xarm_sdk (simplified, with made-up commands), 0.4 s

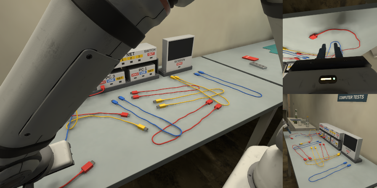R 463 400 69, 51 -15 -85, 28 96 0, 27. Camera 141 381 412, 65 -55 -53, -67 -74 -5
arm.set_servo_cartesian([463.4, 400.2, 69.1, 180.0, 32.1, 163.4])
arm.set_gripper_position(207)

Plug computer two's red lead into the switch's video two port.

arm.set_servo_cartesian([460.4, 394.4, 74.6, 179.8, 32.1, 150.3])
